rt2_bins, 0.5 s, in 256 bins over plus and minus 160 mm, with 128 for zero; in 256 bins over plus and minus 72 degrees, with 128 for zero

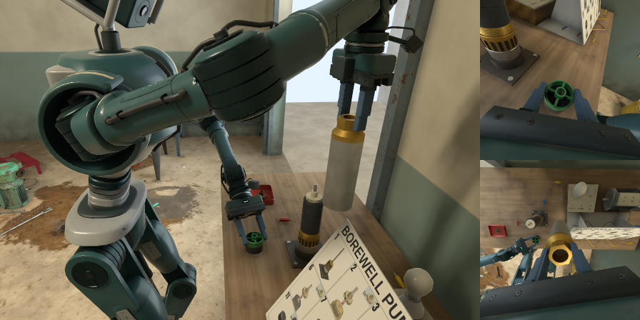R 509 -209 451, 0 0 -100, 25 -97 0, 40. L 357 -38 37, 25 -78 -58, -95 -31 1, 51. Base. Camera 268 -746 633, 6 90 -44, 100 -6 1

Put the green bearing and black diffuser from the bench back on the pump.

0 128 128 128 128 128 128 254 128 128 129 128 128 128 106 128 128 128
